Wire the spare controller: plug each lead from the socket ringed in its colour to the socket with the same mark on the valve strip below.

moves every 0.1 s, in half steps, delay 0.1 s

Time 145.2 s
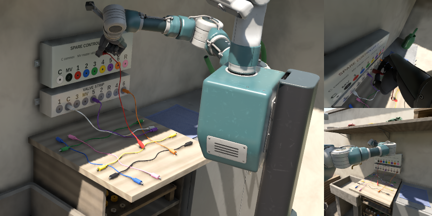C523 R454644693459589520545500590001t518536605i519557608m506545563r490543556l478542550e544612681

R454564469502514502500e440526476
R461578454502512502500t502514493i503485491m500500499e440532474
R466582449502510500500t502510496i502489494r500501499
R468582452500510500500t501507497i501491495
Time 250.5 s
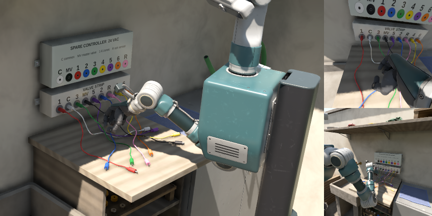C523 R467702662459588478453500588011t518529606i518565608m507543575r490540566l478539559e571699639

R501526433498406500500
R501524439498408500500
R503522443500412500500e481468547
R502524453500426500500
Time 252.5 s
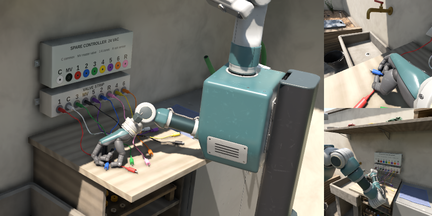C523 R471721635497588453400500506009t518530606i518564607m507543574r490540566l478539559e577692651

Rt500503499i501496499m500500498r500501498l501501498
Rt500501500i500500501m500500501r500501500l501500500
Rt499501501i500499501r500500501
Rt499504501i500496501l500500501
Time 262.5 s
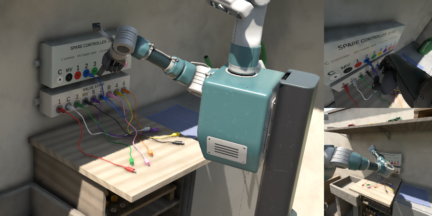C523 R456659690454588509517499599011t517528606i517566608m506543574r490541566l479539559e547653678

Re518442520
R502500498e518438518
Re517438516
Re512440511
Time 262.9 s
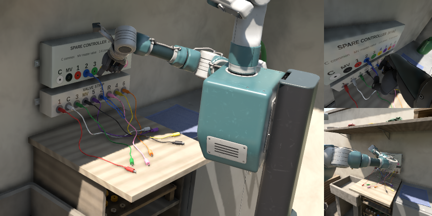C523 R456659690454588509517499599011t517528606i517566608m506543574r490541566l479539559e551639683

Re508442508
R501500496498500500500e507444506
Re507446506
hold
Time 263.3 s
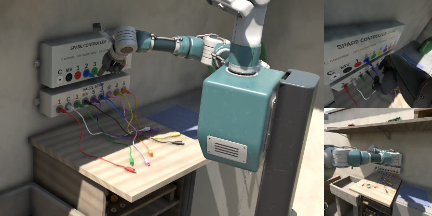C523 R456659690454588508517500599011t517528606i517566608m506543574r490541566l479539559e553627684

R503500497
hold
hold
R503498497
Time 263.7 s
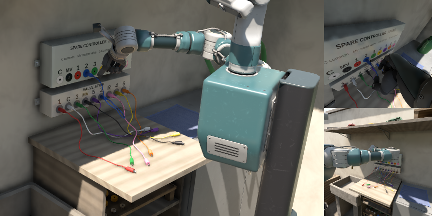C523 R457659690454588508517500599011t517528606i517566608m506543574r490541566l479539559e554623685

hold
hold
R501498496500498500500
R500502490500490500500
R502506480500480500500
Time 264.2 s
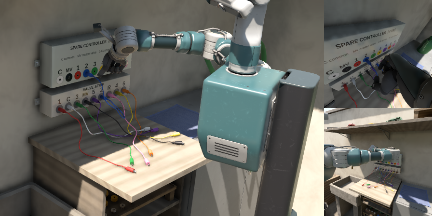C523 R457659689454588508517500599011t517528606i517566608m506543574r490541566l479539559e554623685

R504514464500458500500
R508522448500436500500
R510528439500420500500
R511530435500414500500
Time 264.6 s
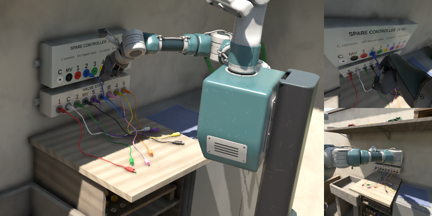C523 R457662682454589494487500599011t517528606i517566608m506543574r490541566l479539559e562625686

R513536435498412500500e563500502
R515538436498410502500
R519540443498414502500
R524544448500420502500
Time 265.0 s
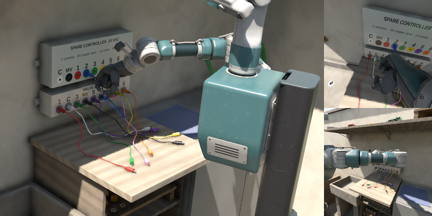C523 R460670668467589468430501572011t517528607i517566608m506543574r490541566l479539559e575626686

R529550453500424502500
R534558457500426502500
R540566458498428502500
R552580459498430502500
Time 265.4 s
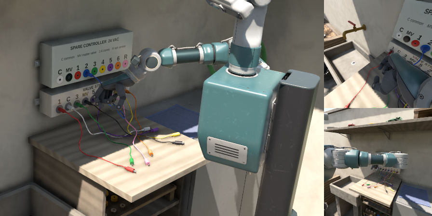C523 R467681658490589455403500523011t517528607i517566608m506543574r490541566l479539559e577628686

R562592463500434500500
R564596469500444500500
R560592479500456502500
R548582486500470502500e497524495
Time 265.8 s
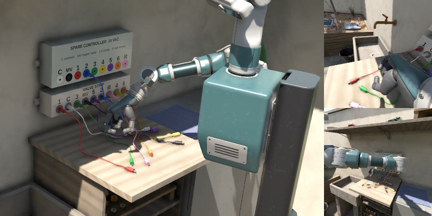C523 R480700651512588454403501476011t517528606i517566608m506543574r490541566l479539559e576635685

R533564491502480500500e493516496
R514540493
R505520497
hold
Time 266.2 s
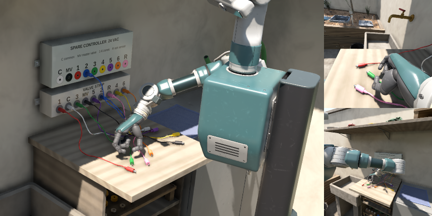C523 R487714649518588457408500461011t517528606i517566608m506543574r490541566l479539559e575640685

hold
hold
R504502493500502500500
R509506488500504500500
R514514483500506500500
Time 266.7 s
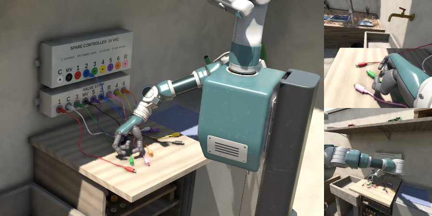C523 R487715649518588457408500462011t517528606i517566608m506543574r490541566l479539559e575640685

R515518481500506500500
R510520484500504500500
R504520491t500502500i500497500
R501516496t500503499i500497499r500500499
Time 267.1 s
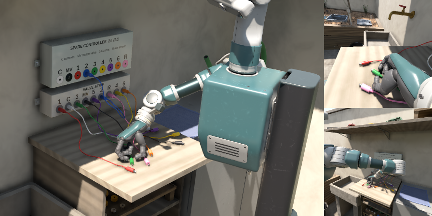C523 R490719646517588456406500465011t517528606i517566608m506543574r490541566l479539559e577641684

R501510496t500502500i500498500
Rt500501499i500498499
Rt500503499i501496499m500500498r500500498l500500498
Rt500505498i501494498m500500497r500500497l501500497
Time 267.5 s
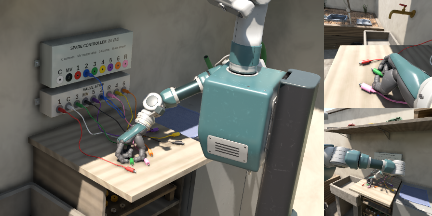C523 R490721645516588456406500465008t518531606i518564607m506543574r490541566l479539559e576642684

Rt500505499m500500497
R502502498t500504499i500496499m500500497r500500497l501501497
Rt500504499m500500497r500500497
Ri501496499m500500497l500500498
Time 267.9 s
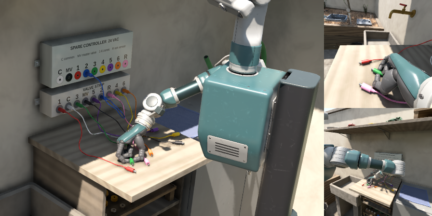C523 R490721645516588456406500465002t518534604i518560606m506543570r490541562l479540556e576642684

Rt500504499m501500497r499500497l500500498
Ri501495499m501500497l500500498
hold
Rt500504499m500501498r500501498l500501498
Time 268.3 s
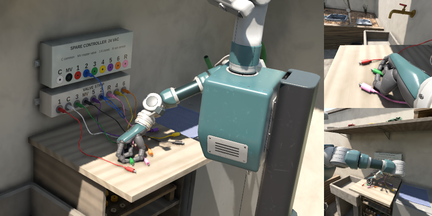C523 R490721645516588456406500465002t518535605i519559606m507543566r490540559l479540553e576642684

Rt501507498i501493497l500501499
R502498498t501513494i502488494r500502499
R500490500t502518490i503483490m500501500
R489468504500506498500t502515492i503485491m500501499r500501499
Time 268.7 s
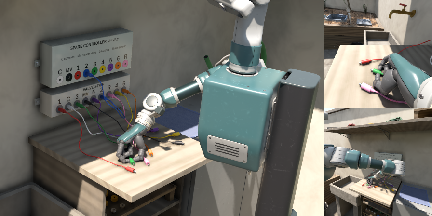C523 R490721646516588456406500465000t517536605i519559607m507544564r490542557l478541552e576642684

R474446506500512498500t502511495i502488494m500501498r500501498l500501499
R457428509501522496500t502507497i502492496
R444416510501536494500
R439406515501550494500e501460506
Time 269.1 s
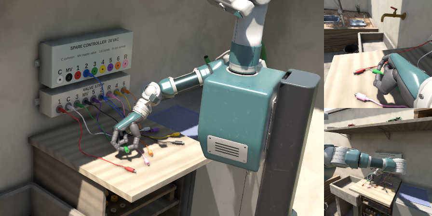C523 R483709648513588454403502477001t517536605i520558608m507545562r490543555l478542551e576638685

R444404522501562494500e501452506
R453408528499568494500t502509496i501491495m500500501e507458504
R464418531497570493500t502511495i501489494
R471426537497574493500t502513493i501487492
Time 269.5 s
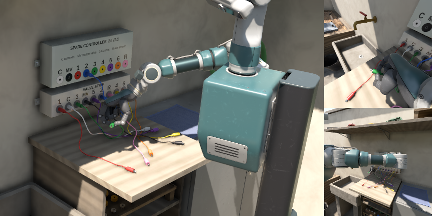C523 R471689653496588453403507522001t517536605i519558608m507545562r490543555l478542551e577629686

R478432544497580493500t503515492i503486491
R480436551497584495500t503517490i500484489
R484440560495590495500t505518489i499483489e484500500
R487444569495596495500i504484489e467496503
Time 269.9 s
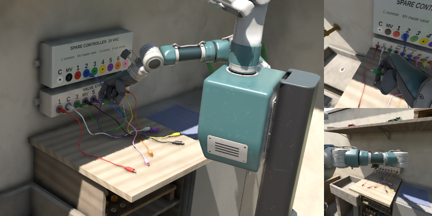C523 R465675664473588460432511572001t517536605i519558607m507545563r490543555l478542551e577626686

R491454578493600494500
R491462586493600496500
R489478596492596498500
R488490600494592501500
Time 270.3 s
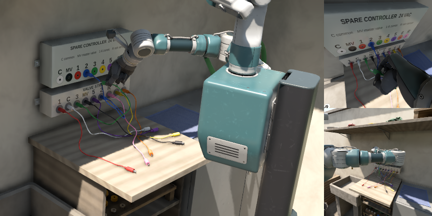C523 R462665683453587483496518598000t518536605i518558607m507545563r490543555l478542551e568624686

R485502593494582501500
R480512578496572501500
R480516553498558500500e429502486
R481516529498544500500e440498486
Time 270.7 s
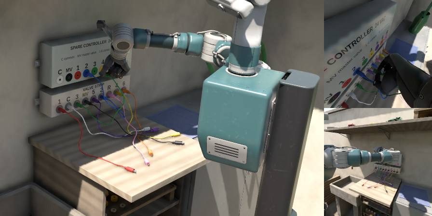C523 R458666703449586507550522584000t518536605i518558607m507545563r490543555l478542551e554625685

R487510513500528500500t503516491i503485491e458502488
R495506505500516500500t503512494i502489494m500500499
R498502500500508500500t502507497i501493497
Ri501493496
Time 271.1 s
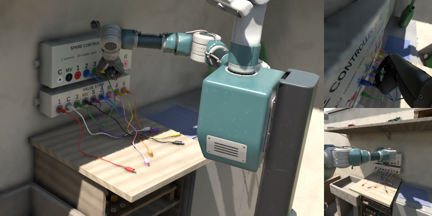C523 R456668706452586516565523573001t518536605i518558607m507545562r490543555l478542551e545625682

R501500496
Rt502508496
hold
hold
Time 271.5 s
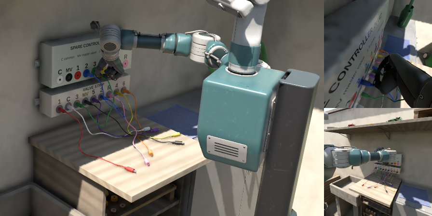C523 R456669706452586516565523572001t518536606i518558608m507545562r490543555l478542551e545626682

R500496498500498498500
R498494500498494498500
R498492502495490495500t501509496i502491495m500500501
R497492503493488494500
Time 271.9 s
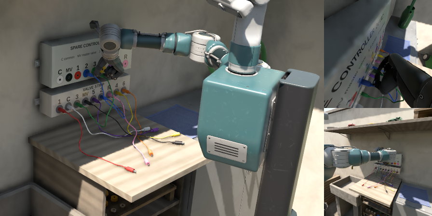C523 R455668707453587514563522574001t519536605i518558608m507545562r490543555l478542551e545625682

R496492501495488495500
R496492501497490493500
R496494501497494495500
R495496503
